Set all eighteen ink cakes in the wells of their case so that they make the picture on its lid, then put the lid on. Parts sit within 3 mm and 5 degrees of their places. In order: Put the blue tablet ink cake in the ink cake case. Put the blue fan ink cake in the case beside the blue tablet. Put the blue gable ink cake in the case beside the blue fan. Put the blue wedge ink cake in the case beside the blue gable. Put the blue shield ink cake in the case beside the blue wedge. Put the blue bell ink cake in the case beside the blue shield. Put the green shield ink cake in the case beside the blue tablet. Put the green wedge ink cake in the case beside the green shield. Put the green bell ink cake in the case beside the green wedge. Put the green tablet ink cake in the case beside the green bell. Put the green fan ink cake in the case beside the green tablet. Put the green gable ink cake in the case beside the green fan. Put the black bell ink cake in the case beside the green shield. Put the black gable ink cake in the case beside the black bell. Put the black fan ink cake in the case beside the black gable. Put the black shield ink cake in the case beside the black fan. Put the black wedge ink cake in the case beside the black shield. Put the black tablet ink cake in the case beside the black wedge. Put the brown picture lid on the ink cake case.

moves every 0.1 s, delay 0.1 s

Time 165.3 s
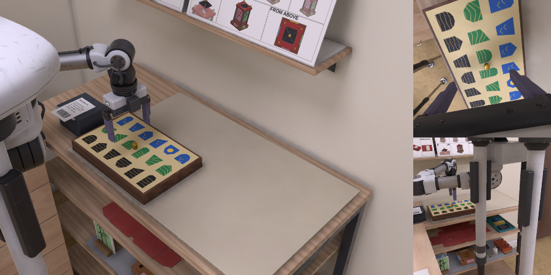C537 R446696520500600500573500569110e357653516

R488470477
R491481483e494483494
R495489490e497487496
Re498489497
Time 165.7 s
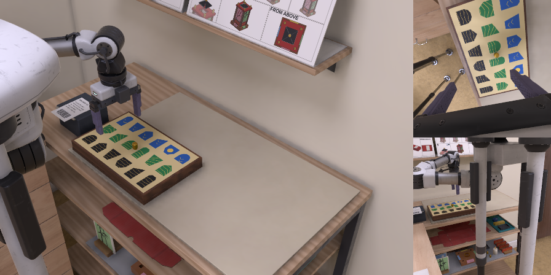C537 R442685512500600500573500569110e353642513

hold
hold
hold
hold
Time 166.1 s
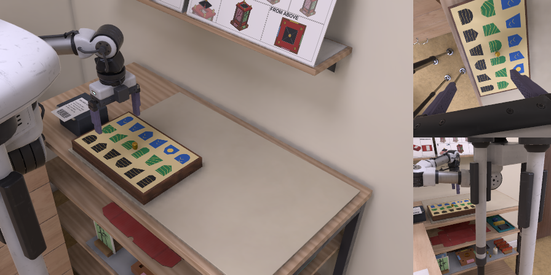C537 R441684512500600500573500569110e352640512

hold
hold
hold
hold
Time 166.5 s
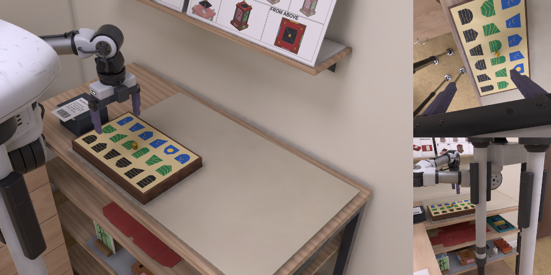C537 R441685512500600500573500569110e352640512

hold
hold
hold
hold
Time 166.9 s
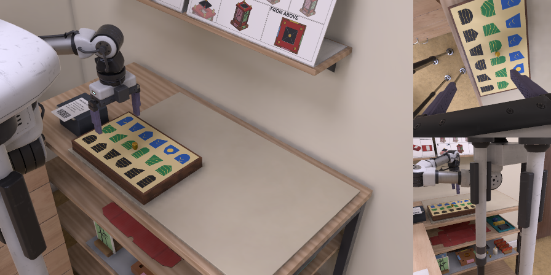C537 R441685512500600500573500569110e352640512

done
